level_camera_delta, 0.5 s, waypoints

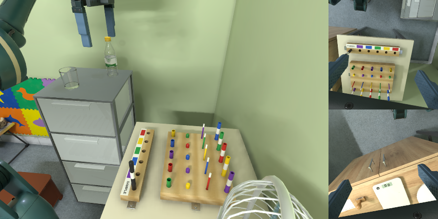R -307 171 -114, 0 100 0, 25 0 97, 110. L -167 109 519, 0 100 0, 25 0 97, 110. Base. Camera 483, 1 54 84, 100 -2 0

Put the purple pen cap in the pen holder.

R500500500500500500500 L500499500 B521564434
